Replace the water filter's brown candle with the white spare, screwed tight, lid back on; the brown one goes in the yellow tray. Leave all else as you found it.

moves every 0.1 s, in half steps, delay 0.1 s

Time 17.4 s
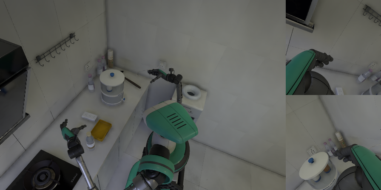C547 R540736524410543489485494599096t515488623i521606624m504606625r487607622l472604602e609798488 L425737405519540590598503478096t515512623i521394624m504394625r487393622l472396602e485771304

hold
Lm500502500
Li498500500m500519499r500511501l500502501
Li496500500m500544485r500542494l502524507
Li495500500m502555462r502563467l506554496
Lm502541456r503551448l507561468
Li498500500m502518469l504538454
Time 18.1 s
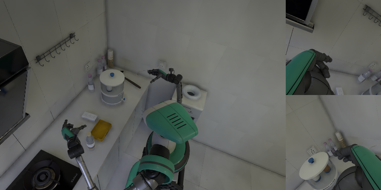C547 R540736524410543489485494599096t515488623i521606624m504606625r487607622l472604602e609798488 L425737405519540590598503478076t515512623i517395624m505447600r488449603l476437606e485771304

Ll502511463
Lm500501494l500500483
Lm500500495r500500495l501500494
Rm500498500 Ll500500498
Ri498500500m500481499r500489501l500498501 Lr500499497
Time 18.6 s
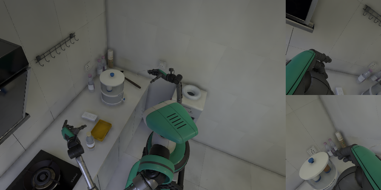C547 R540736524410543489485494599096t515488623i521606624m504606625r487607622l472604602e609798488 L425737405519540590598503478072t515512623i516395624m506456576r490460570l479461560e485771304

Ri496500500m500456485r500458494l502476507
Ri495500500m502445462r502437467l506446496
Rm502459456r503449447l507439468
Ri498500500m502482469r502476456l505461455
Rr501496479l501489465
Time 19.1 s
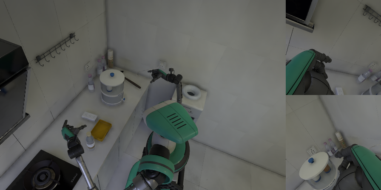C547 R540736524410543489485494599072t515488623i516604624m506546585r490540580l478542587e609798488 L425737405519540590598503478072t515512623i516395624m506456574r490459567l479461560e485771304

Rm500499493l500501483
Rr500500498
R500494500r500501496l501500497 L500494500
R503482499e489490507 L503480499e503478497
R504468499r500500498e482476508 L504464499e508456495
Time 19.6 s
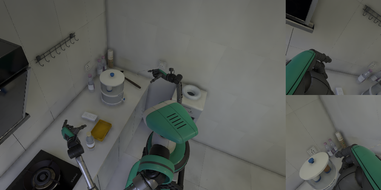C547 R540736524410542489485494599072t515488623i516605624m506544575r490540568l479539560e609798488 L425736405519540590598503478072t515512623i516395624m506456574r490459567l479461560e485771304

R504454499r500500499e482464508 L504448499501500503500e510444495
R504446499500500500500e486454514 L503446499e507442498
R500446500e488452515 L501446498e506444502
R497452501e490456511 L498454499e506446502
R498458499e490462503 L497462501e506450500
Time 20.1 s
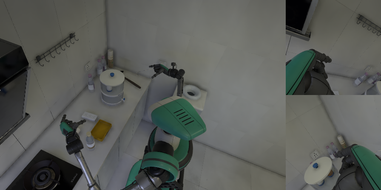C547 R541722524410542488485494599072t515488623i516605624m506543575r490540566l479539560e605788492 L426722404518540590598504478072t515512623i516395624m506456574r490459567l479461560e487757304

R500458500e491462501 L498462499e506452500
R500456500e490460503 L500458500e506452502
R500458500e489460502 L500460500e506452502
R498460499e485464501 L497462501e506452500
R497468501e481470493 L497470501e507454498
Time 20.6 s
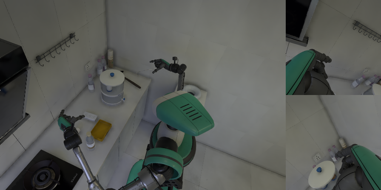C547 R541712524410542488485494599072t515488623i516605624m506543575r490540566l479539560e602777493 L426712404519540590598504478072t515512623i516395624m506456574r490459567l479461560e489744304

R497482501e479484492 L498484499499500497500e506468496
Re484496496
L498504499
hold
hold
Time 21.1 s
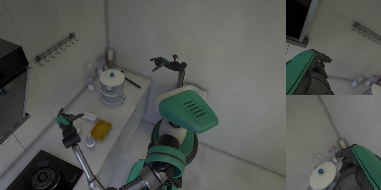C547 R540708524410542488485494599072t515488623i516605624m506543575r490540566l479539560e598773492 L425709405519540590598502478072t515512623i516395624m506456574r490459567l479461560e490737304

hold
R473496503499504496500t500505501i500496501 L513510522497498501500t500495501i500504501
R442496508498510493500t500510501i500490501 L525526548496494501500t500490501i500510501
R412502513497514490500t500512501i500489501 L534542574494492500500t500488501i500511501
R395510515498516489500t500513500i500487500 L540552589494492500500t500487500i500513500
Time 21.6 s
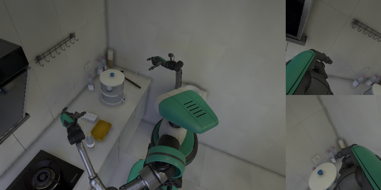C547 R532708526411546492489496599060t515495624i516598625m506543575r490540566l479539560e599770495 L429712411516542589598502481061t515505624i516402625m506456574r490459567l479461560e489738305

R386524516498518487500t500512500i500487500 L547556598492492499500t500488500i500513500
R384538515497518486500t500506501i500493501m500500499l500500499 L550558601491490501500t500498500i500503500
R390554515496516488500t501521499i501479499m500500497r500501498l500500498 L550558601491490501500t500486500i500514500m500500499r500500498l500500499
R399570514498516489500t500503500i500497500m501500500r500501500l500500499e498444535 L550560601492490499500t500497500i500503500m501500500r500500499l501500500
R410586514499516491500t501517498i501484498m500500499r500500498l500500499e498448529 L550560601492490499500t500491500i500509500m500500499
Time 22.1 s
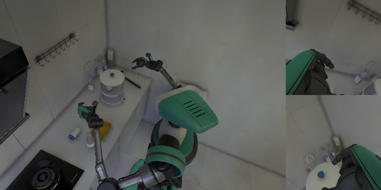C547 R503718530418556503503499600029t516515625i516576626m506544573r490540565l479539559e600755506 L441728438509549587599501489037t515489625i515419625m506456574r490459566l478461559e485743317

R419594513499514491500t499493500i499509500m500500501r500500501l500500501 L550558601491490501500t500501500i500497500m500500501r500500501
R426594511498512493500m500500501 L547556598491490501500
R431588509498510493500 L545552593491490501500
R444576507498508493500 L538544578492492499500
R459558506498506495500 L530532558494494500500e502492554
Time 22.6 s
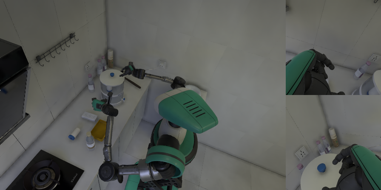C547 R482743533423563511514499599037t515511625i515583625m506543574r490541566l479539559e596741514 L454744464502556583600500497036t515488625i515418625m506456575r490459566l479461560e484749341

R478532503499504497500 L517518530497496501500e497486526
R494508500
L501500498
hold
hold
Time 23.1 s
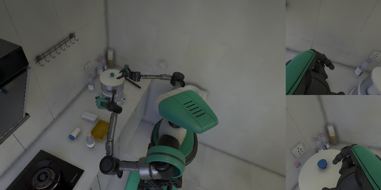C547 R478749534425564513517500599038t515511624i515583625m506543574r490541566l479539559e593732517 L457747469500557582600501500036t515488625i515418625m506456575r490459566l479461560e484748348

hold
B501497500
B503490499
B506479498
B508468497
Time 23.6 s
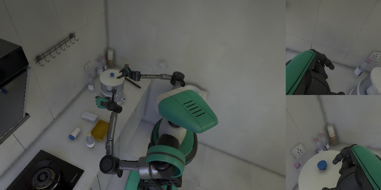C547 R478748536425564513517499599038t515511624i515583625m506543574r490541566l479539559e593732519 L457747471500557582600501500036t515488625i515418625m506456575r490459566l479461560e484747350

B511459496
B513451495
B514446494
B515443494
B515442494
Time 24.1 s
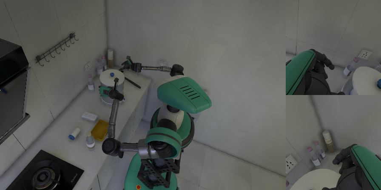C547 R481749565425565514519500598038t515511624i515583625m506543574r490541566l479539559e595732542 L458748500501557582600501498036t515488625i515418625m506456575r490459566l479461560e483748375

B515443494
B514447494
B513453495
B510461496
B508470497
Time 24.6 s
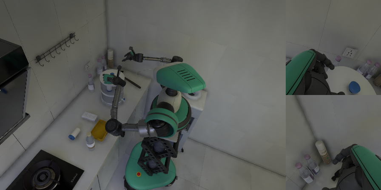C547 R484749597425565515520500598038t515511624i515583625m506543574r490541566l479539559e598732572 L461748533503558582600501496036t515488625i515418625m506456575r490459566l479461560e483747407

B505481498
B502492499
hold
hold
hold
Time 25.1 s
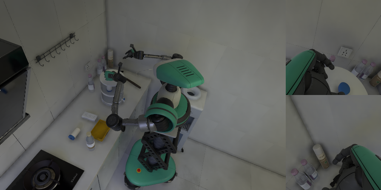C547 R486749603425564516521500598038t515511624i515583625m506543574r490541566l479539559e599732581 L461747539503557582600501495036t515488625i515418625m506456575r490459566l479461560e483747417

hold
hold
hold
hold
hold
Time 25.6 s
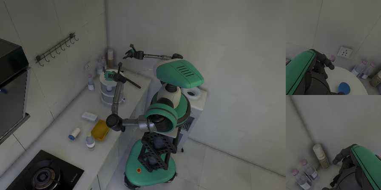C547 R485749603425565516521500598038t515511624i515583625m506543574r490541566l479539559e599732581 L461748540504557582600501495036t515488625i515418625m506456575r490459566l479461560e483747417

hold
L502518513t500498500i500502500e498494506
L504538529t500495500i500504500m500500499r500500499e497486514
L505554540t501485499i501514499m500500497r500500497l500500498e498482523
L505558544t500497500i500503500m500500499r499500500l499500500e499480532
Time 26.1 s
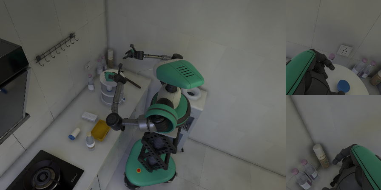C547 R485748603425564516521500598038t515511624i515583625m506543574r490541566l479539559e599732581 L462753543503557582600501495032t515485625i516421625m506456574r490459566l479461560e483746418

L504546536t499503500i499497500m500500501r500500501e500480530
L502526524t499507500l500500501e502488524
L500514517
L502510513
L502504507
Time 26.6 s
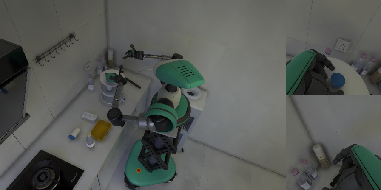C547 R485748603425564516521500598038t515511624i515583625m506543574r490541566l479539559e599732581 L462762551504557582600501495032t515485624i515421625m506456574r490460566l478461559e483743425

hold
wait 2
Lt500494500i500505500
hold
Li500505500
Lt500496500i500505500
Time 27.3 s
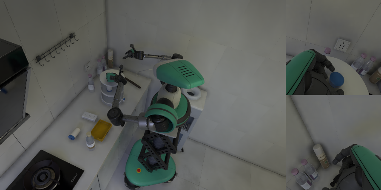C547 R485748603425564516521500598038t515511624i515583625m506543574r490541566l479539559e599732581 L462762552504557582600501495027t515482624i515424625m506456574r490459566l479461559e483743426

Lt500496500i500505500
Li500505500
Lt500496500i500505500
Lt500496500i500499500
Lt500497499i500504499
Lt501491498i501511498m500500498r500500498l500500498
Lt501486497i502518496m500500497r500500497l501500497
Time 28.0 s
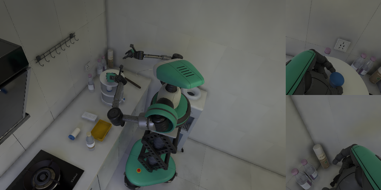C547 R485749603425564516521500598038t515511624i515583625m506543574r490541566l479539559e599732581 L462762552504557582600501495019t515476625i515428626m506456574r490459566l479461559e483743426

L500500500501500498500t502484496i503518495m500500497
Lt502482495i503518495m500500497r500500497l501499497
Lm500500497r500500497
Lm500500497l500500498
Lm500500497r500500497l500500498
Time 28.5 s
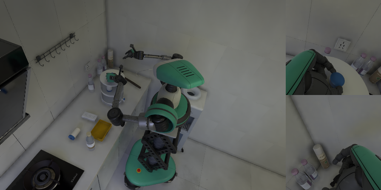C547 R485749603425564516521500598038t515511624i515583625m506543574r490541566l479539559e599732581 L462763552504557582600500495017t515476624i516431625m506456569r491460561l479460555e483743426

L500494500
L500488500t501482496m500500497r499500497l500499498e494484500
R494500487499500496500 L501474498e488468498
R491502473498502489500 L500462494m500500497r500499498l500499498e487462500
R488504462495506483500e458338510 L496454488500498500500
R483508447492508476500e427310490 L485466458500492500500
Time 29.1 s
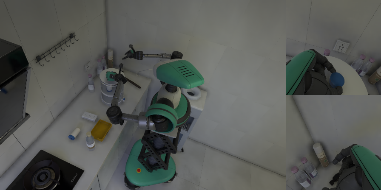C547 R484749600428567516521500598038t515511624i515583625m506543574r490541566l479539559e597724583 L462758551504557582600500495017t514476624i516431625m506456565r490459558l479459552e482738426

R474514426491508467500 L474484425500486500500t503482495m500499499r499499499l500499499
R465514408489510460500 L467496403500482500500
R461516398488510457500 L465498398500482500500
R462518399486510457500 L466500396500480500500r500498499
R467518405487510459500e384482451 L466500396500480500500
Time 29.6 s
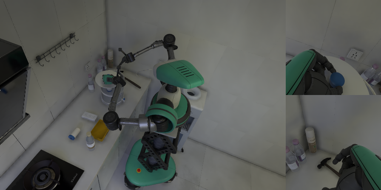C547 R479753584449585516530500595038t515511624i515583625m506543574r490541566l479539559e569685574 L457753535495557582600500506017t515476624i516431625m506455563r490458556l478458551e478736411

R472516419490508464500e404502459 L467500398500480500500
R478514437489506471500 L467500398500480500500
R487506461494504483500 L468500397498480499500
L466500396500480500500
R503500499 L466500396500482500500
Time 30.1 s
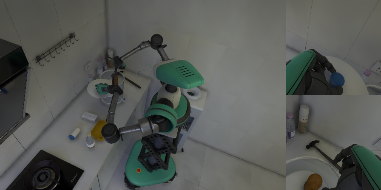C547 R472758561480598509538499593038t515511624i515583625m506543574r490541566l479539559e545683563 L445754505478557579596500527017t515476624i516431625m506455563r490457556l478458551e480736389

L467500398500482500500
L467498398500480500500
L467500398500480500500
L466502400498480499500
L467500405498480499500
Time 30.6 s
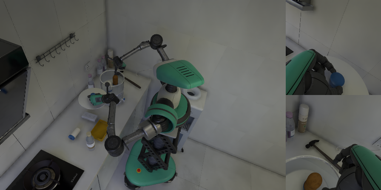C547 R472758561481598509538499593038t515511624i515583625m506543574r490541566l479539559e545683563 L435754477465557574590500543017t515476624i516431625m506455563r490457556l478458551e488734368

L473498418500484500500
L479498435500488500500
L487500461499492502500
L495500485
hold
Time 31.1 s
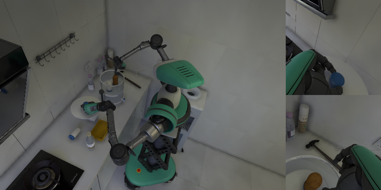C547 R472758561480598509538499593038t515511624i515583625m506543574r490541566l479539559e545683563 L428754457455557569584500555017t515476624i516431625m506455563r490457556l478458551e496732357

hold
hold
Lt503482495i501517495
L502496501
hold
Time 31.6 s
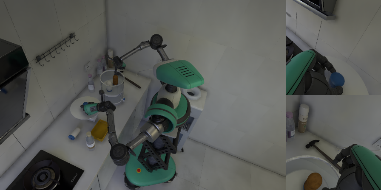C547 R472758561481598509538499593038t515511624i515583625m506543574r490541566l479539559e545683563 L428754457455557568584500555017t515476624i515431625m506455563r490457556l478458551e496732357

hold
hold
hold
R502496505
R506490517500498500500
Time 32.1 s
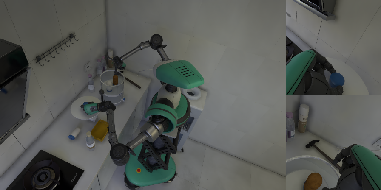C547 R472758561481598509538499593038t515511624i515583625m506543574r490541566l479539559e545683563 L428754457455557568584500555017t516476624i515431625m506455563r490457556l478458551e496732357

R512484530502498501500
R518478543501496503500
R524472556503496503500
R534470564503494503500
R539470568503492503500
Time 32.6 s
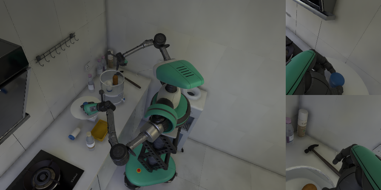C547 R476753570479597510535498594038t515511624i515583625m506543574r490541566l479539559e553682567 L428754457455557568584500555017t516476624i515431625m506455563r490457556l478458551e496732357

R544472567501490504500
R549478563501488504500
R550486555500486506500
R547492545500482506500 Lt501482495
R543498535500478506500
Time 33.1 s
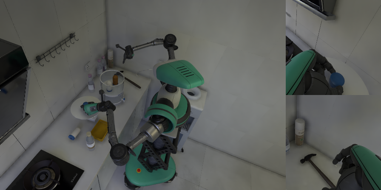C547 R488747587473596508525499597038t515511624i515583625m506543574r490541566l479539559e576688577 L428754457455557568584500555017t516476624i515431625m506455563r490457556l478458551e496732357

R540504525503478503500
R535510519506478500500
R530516511509476499500
R520522499510474495500
R507524486509472493500e510600497
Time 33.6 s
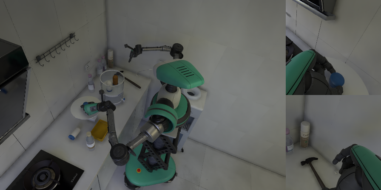C547 R498749593470595504503496600038t515511624i515583625m506543574r490541566l479539559e595713583 L428754457455557568584500555017t516476624i515431625m506455563r490457556l478458551e496732357

R493522474510470491500e488602493
R478518460510470489500e465600491
R471514451512470490500e454588487 Lt500482495i503517496
R465504445514468492500e449576483
R464492442513470494500e444558484
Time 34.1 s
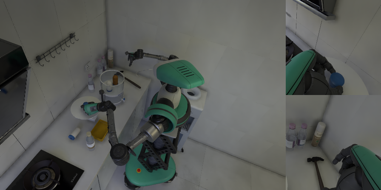C547 R495754585477597506475488596038t515511624i515583625m506543574r490541566l479539559e590739581 L428754457455557568584500555017t515476624i515431625m506455563r490457556l478458551e496732357

R466488441512472496500e445550482
R471484447511476498500e449538483
R474484454509480499500e457528484
R481486465507484498500e466516488
R487490476506490500500e479508492
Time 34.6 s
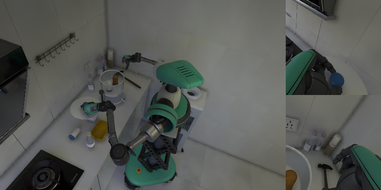C547 R486751571478597512452479585038t515511624i515583625m506543574r490541566l479539559e576751576 L428754457455557568584500555017t514475624i515431626m506455563r490457556l478458551e496732357

R496496488e491504497
R499498497
hold
hold
Lt503483496
R492508497498502499500
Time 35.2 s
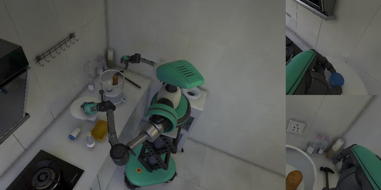C547 R484749568478597513448477582038t515511624i515583625m506543574r490541566l479539559e573752575 L428754457455557568584500555017t514475624i515431626m506455563r490457556l478458551e496732357

R476524491495508496500
R456542486490514492500
R437560479486522491500
R437560479486528491500
R457542482490530492500e441482487
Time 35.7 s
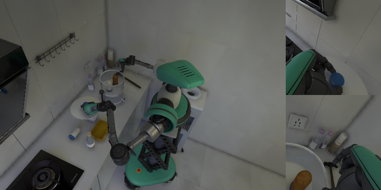C547 R478756566482598510454483587038t515511624i515583625m506543574r490541566l479539559e562757570 L428754457455557568583500555017t515476624i515431626m506455563r490457556l478458551e496731357

R478526490494532493500e464422529
R489520500493536495500e472396541
R492520504491540495500e467398526
R493520502492548493500e460398511
R495520502492554493500e456400499
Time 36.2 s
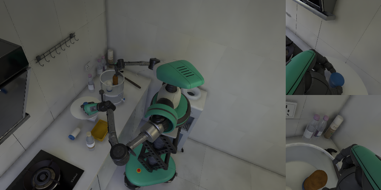C547 R468767562492600505486494599038t515511624i515583625m506543574r490541566l479539559e550740574 L428754457455557568584500555017t515476624i515431626m506455563r490457556l478458551e496732357

R494524504492562493500e452416485
R494530504492568493500e443444469
R497534501494562493500e452464468
R500540500497550497500e462480471
R500538500498538499500e476490478
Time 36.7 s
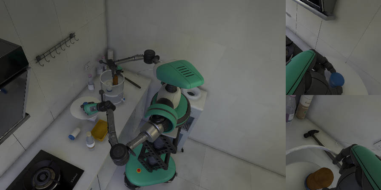C547 R467773563499600501536499593038t515511624i515583625m506543574r490541566l479539559e537721569 L428754457455557568584500555017t515476624i515431626m506455563r490457556l478458551e496732357

R500528500500528500500e481492482
R503518499500516500500e490498492
Re496500499 Le498498499
hold
hold
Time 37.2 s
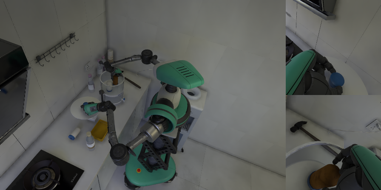C547 R467782563500600500560500580038t515511624i515583625m506543574r490541566l479539559e532720565 L428754457455557568584500555017t515476624i515431626m506455563r490457556l478458551e495732357

Rt500503500i500499500
Rt500507500i500495500
hold
Ri500495500
Rt500498500i500495500
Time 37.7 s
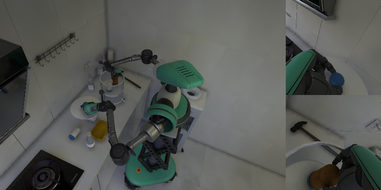C547 R467781563500600500560500580032t515514625i515580625m506543574r490541566l479539559e532719565 L428754457455557568584500555017t515476624i515431626m506455563r490457556l478458551e495731357

Ri500495500 Lt503482495
Ri500495500
Ri500499500
Rt501513498i501489498m500500499r500500499l500500499
Rt502531493i503473492m500500497r500500497l500500498
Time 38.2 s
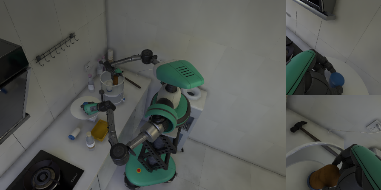C547 R467781563500600500560500580031t515513625i515574625m506543574r490541566l479539559e532719565 L428754457455557568584500555017t515475624i515431626m506455563r490457556l478458551e495731357

Rt504544485i506460483l501500497
R500502500500490500500t504543485i506459482m500500497r500500497e505492504
R500506500500472500500t504545484i507457481m500500497r500500497l501501497e510478508
R499508502499448502500t504544484m500500497r500500497
R499508504497426501500t501543484m500500497r500500497l500501498
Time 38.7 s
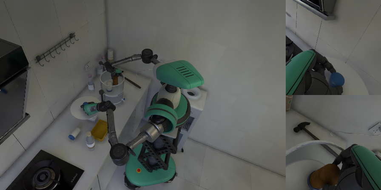C547 R467781562501600500552500585025t517518624i515573625m506544570r490540562l479539556e533717566 L428754457455557568584500555017t515475624i515431626m506455563r490457556l478458551e495731357

R499508504498426499500i508456480m500500497r500500497l500500498
R499508504500442500500
R499508502500466500500m500500497r500501497l500501498e520492514
hold
hold
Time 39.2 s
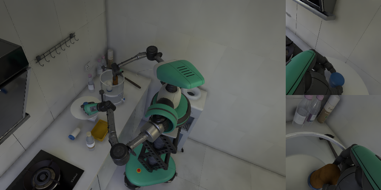C547 R467781563500600500503500600025t516518624i514573625m507544566r490541558l479540553e542714573 L428754457455557568584500555017t515475624i515431626m506455563r490457556l478458551e495731357

Rt502543484m500501498r499501499l500501499
R499508502500498500500t502542484i508457481
R499506502500488500500t500536488i506463486r500501499
R501504503500472500500t501531491i506467489m500501499r500501499
R499504502498444499500t502528493i504471491
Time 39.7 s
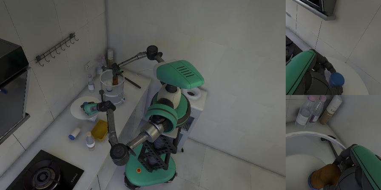C547 R467781563500600500499500600026t514518624i515573625m507545563r490542556l478542551e543714573 L428754457455557568584500555017t515475624i515431626m506455563r490457556l478458551e495731357

R499504502498414499500t505525494i499474492
R497504501498398499500t509524495i497476493e582496538
R500504500500394500500t507524495i500477493
R501504498499394502500t504524495i502478494
R501504498497394501500t503523495
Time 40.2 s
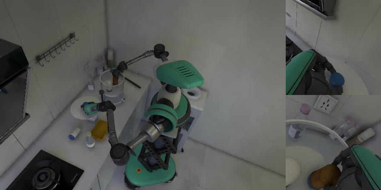C547 R467781563501600500431500572027t514517624i516573625m506545562r490543556l478542551e560713581 L428754457455557568584500555017t515475624i515431626m506455563r490457556l478458551e495731357

R501504498497400501500t501522496i503478495
R501504498497412501500i503479495e530502507
R501504498498420499500
R501504498498422499500t501521496
R501504498497420501500
